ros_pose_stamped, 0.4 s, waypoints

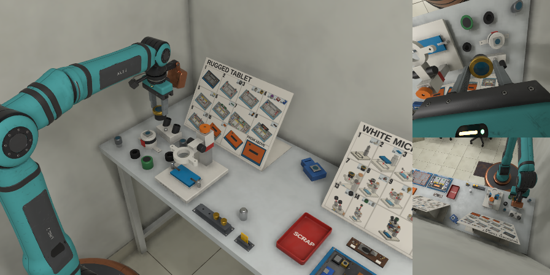R 584 219 205, 0 7 -100, -10 99 7, 51. Base. Camera 27 -745 934, 49 61 -62, 77 -64 -3
pose: {position: {x: 0.5836, y: 0.2194, z: 0.2046}, orientation: {x: -0.049, y: 0.998, z: 0.037, w: 0.002}}
gripper: {position: 0.0511}
base: {forward: 0.0000, left: 0.0000, turn_left: 0.000}

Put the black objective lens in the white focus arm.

pose: {position: {x: 0.5489, y: 0.0465, z: 0.2068}, orientation: {x: -0.049, y: 0.998, z: 0.034, w: 0.002}}
gripper: {position: 0.0472}
base: {forward: -0.0001, left: 0.0000, turn_left: 0.000}
